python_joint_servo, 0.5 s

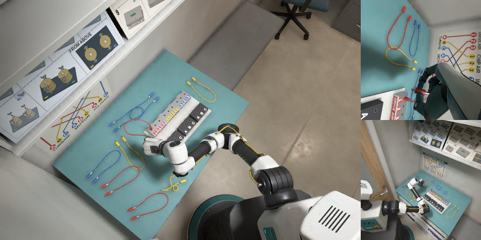R joints 8 52 126 16 -100 4, 407 -483 149, -13 -61 -78, 99 -4 -13, 1, tips 18 33 107, 22 55 111, 7 45 63, -10 43 56, -22 42 51. Torso joints 339. Base. Camera 426 -96 1272, -13 -39 -91, -98 21 5
arm.servo_j([0.136, 0.906, 2.198, 0.279, -1.737, 0.062])
arm.gripper.move(0.001)
arm.move_thumb(0.018, 0.033, 0.107)
arm.move_index(0.022, 0.055, 0.111)
arm.move_middle(0.007, 0.045, 0.063)
arm.move_ring(-0.010, 0.043, 0.056)
arm.move_little(-0.022, 0.042, 0.051)
torso.move(0.339)
base.move(0.000, 0.000, 0.000)

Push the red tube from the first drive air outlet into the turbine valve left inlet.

arm.servo_j([0.261, 1.150, 1.959, 1.107, -1.589, 0.009])
arm.gripper.move(0.000)
arm.move_thumb(0.018, 0.041, 0.102)
arm.move_index(0.021, 0.045, 0.105)
arm.move_middle(0.007, 0.045, 0.064)
